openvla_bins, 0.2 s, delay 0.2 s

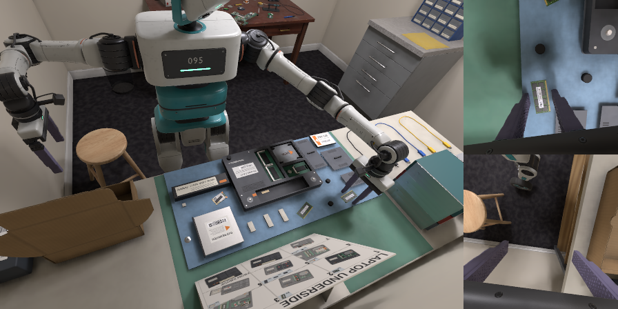R -575 -4 778, -9 63 77, 37 74 -56, 128. L 453 156 896, -10 63 77, -50 -70 51, 44. Base. Camera 1631, 9 -63 -77

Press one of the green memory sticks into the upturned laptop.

128 128 128 128 128 128 255 128 128 128 128 128 128 48 128 128 128
